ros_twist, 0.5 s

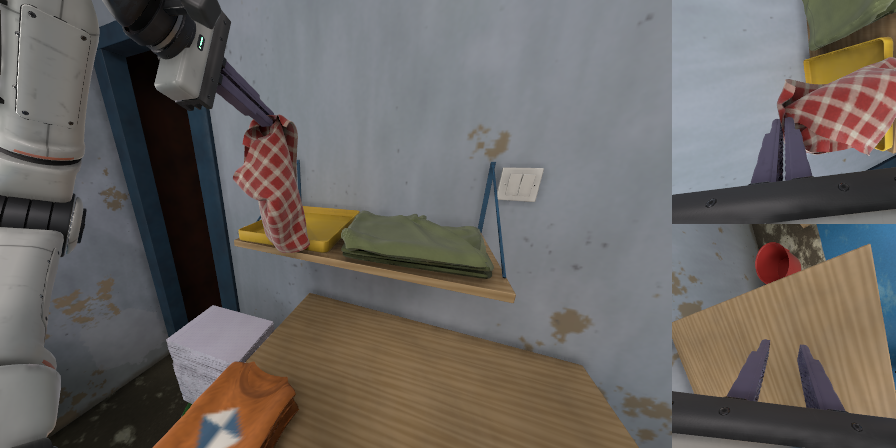R 409 -214 996, 43 0 -90, -89 17 -42, 39. L 418 456 1487, 87 26 -41, -39 -12 -91, 4. Base. Head 39 17. Camera 142 59 1419, 74 60 -30, 63 -78 0

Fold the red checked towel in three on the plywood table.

right_twist: {linear: {x: 0.000, y: 0.000, z: 0.000}, angular: {x: 0.00, y: 0.00, z: 0.00}}
right_gripper: {position: 0.039}
left_twist: {linear: {x: 0.146, y: 0.072, z: 0.010}, angular: {x: 0.04, y: -0.10, z: 0.06}}
left_gripper: {position: 0.004}
cmd_vel: {linear: {x: 0.000, y: 0.000}, angular: {z: 0.000}}
head: {pan: 0.00, tilt: 0.00}
